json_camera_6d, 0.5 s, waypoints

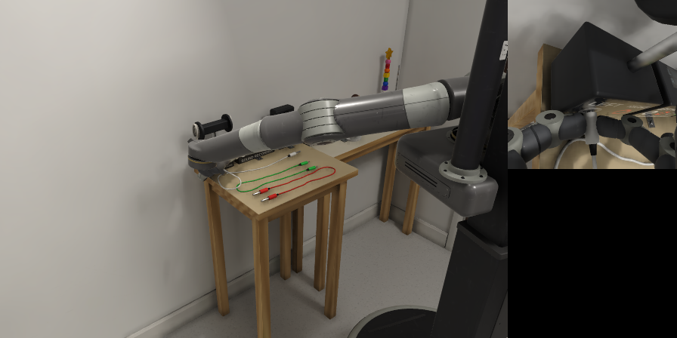R -131 -15 1453, 7 10 99, 71 -70 2, 7, tips 0 -17 157, 30 104 173, 0 13 158, -30 97 175. Camera 703, -4 -88 -47
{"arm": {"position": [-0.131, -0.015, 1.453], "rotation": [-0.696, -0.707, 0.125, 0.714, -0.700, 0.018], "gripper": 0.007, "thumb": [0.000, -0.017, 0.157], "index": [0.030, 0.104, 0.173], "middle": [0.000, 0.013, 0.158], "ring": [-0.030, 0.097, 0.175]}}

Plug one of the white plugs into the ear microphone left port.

{"arm": {"position": [-0.130, -0.015, 1.453], "rotation": [-0.690, -0.713, 0.121, 0.719, -0.695, 0.007], "gripper": 0.011, "thumb": [0.000, -0.021, 0.157], "index": [0.030, 0.105, 0.172], "middle": [0.000, 0.015, 0.158], "ring": [-0.030, 0.098, 0.175]}}
